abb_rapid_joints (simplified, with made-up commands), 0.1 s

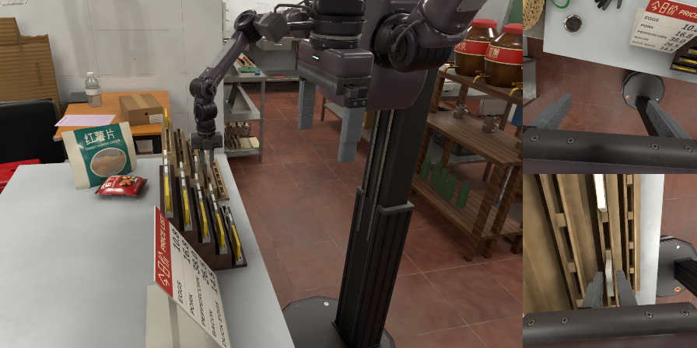R joints 74 66 -116 92 -49 -8 31, 394 -388 109, 0 1 -100, -99 11 0, 19. L joints -3 138 0 101 -74 46 109, 405 452 547, 0 0 -100, 0 -100 0, 110. Torso joints 936. Base. Camera 664 895 743, -31 -83 -46, -94 34 3
T_ROB_R: MoveAbsJ [73.7,66.4,-115.5,92.1,-49.4,-7.6,30.7], v10, fine, tool0;
T_ROB_R: g_MoveTo 18.9;
T_ROB_L: MoveAbsJ [-2.8,138.1,0.4,100.8,-74.5,46.2,108.9], v10, fine, tool0;
T_ROB_L: g_MoveTo 110.0;
Set_torso [936.1];
Set_base [0.0,0.0,0.0];

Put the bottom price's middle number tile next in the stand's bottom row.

T_ROB_R: MoveAbsJ [73.6,66.3,-115.6,92.3,-49.3,-8.3,31.0], v10, fine, tool0;
T_ROB_R: g_MoveTo 0.0;
T_ROB_L: MoveAbsJ [-2.9,138.1,0.4,100.8,-74.5,46.3,108.9], v10, fine, tool0;
Set_base [0.1,0.1,0.0];
